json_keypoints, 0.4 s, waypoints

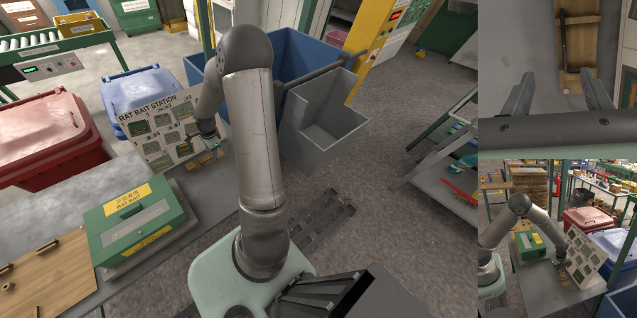R 488 -90 72, 0 0 -100, 100 1 0, 52. Base. Camera -7 107 722, 48 -34 -80, -58 -82 0
{"arm": {"points": [487.2, -89.4, 192.5, 451.6, -89.8, 72.3, 524.1, -89.4, 72.6]}, "base": [0.0, 0.0, 0.000]}

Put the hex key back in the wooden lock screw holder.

{"arm": {"points": [469.3, -89.0, 256.0, 428.0, -89.2, 136.0, 511.1, -88.7, 136.1]}}
